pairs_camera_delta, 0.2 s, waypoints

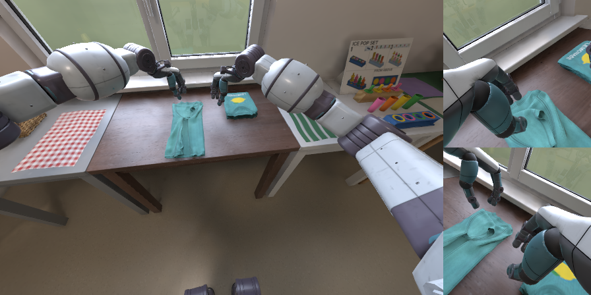R -21 -242 733, -25 65 72, -42 -74 53, 37, tips 21 30 153, 30 87 155, 6 87 155. L -215 -288 779, 23 62 75, -16 79 -60, 37, tips 21 -30 153, 30 -87 154, 6 -87 155. Base. Head -8 52. Camera 563, 0 -62 -79

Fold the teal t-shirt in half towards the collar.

R: position x=-23 y=-17 z=+25 rotation rx=+0.0 ry=+2.4 rz=+3.4 grip=+1 thumb thumb_x=+0 thumb_y=+0 thumb_z=+0 index index_x=+0 index_y=+0 index_z=+0 middle middle_x=+0 middle_y=+0 middle_z=+0 | L: position x=-14 y=-5 z=+14 rotation rx=+0.0 ry=-1.6 rz=-3.7 grip=-1 thumb thumb_x=+0 thumb_y=+0 thumb_z=+0 index index_x=+0 index_y=+0 index_z=+0 middle middle_x=+0 middle_y=+0 middle_z=+0 | base forward=+0 left=+0 turn_left=+0.0 | head pan=-0.1 tilt=+0.0
